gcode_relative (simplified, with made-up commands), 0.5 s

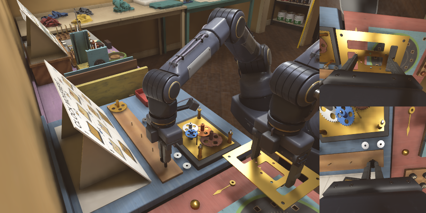R 603 1 58, 0 0 -100, -1 100 0, 11. L 431 209 104, 0 0 -100, -1 100 0, 88. Base. Camera 835 442 553, -38 -74 -55, -87 48 -5

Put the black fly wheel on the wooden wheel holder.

T1 G91 G1 X-0.9 Y0.4 Z-3.1 A0.0 B0.0 C0.0 S0.3
T2 G91 G1 X0.0 Y0.0 Z0.0 A0.0 B0.0 C0.0 S77.7
